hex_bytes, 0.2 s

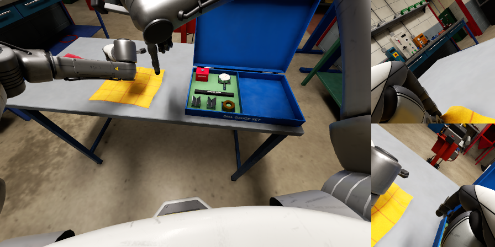R -85 245 435, 0 100 0, 11 0 99, 74, tips 9 -10 133, 17 112 134, 6 47 80, -11 43 72. L -348 404 668, -31 90 30, 65 43 -62, 0, tips 17 -41 135, 18 -55 136, 7 -49 68, -11 -47 60. Base. Head -8 54. Camera 1268, 0 81 59, 100 0 0

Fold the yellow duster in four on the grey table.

80080080080080080049480080080080080080080080080080080080081D7F3808869804828FFF800800800800800800800800800800800800800800800800800
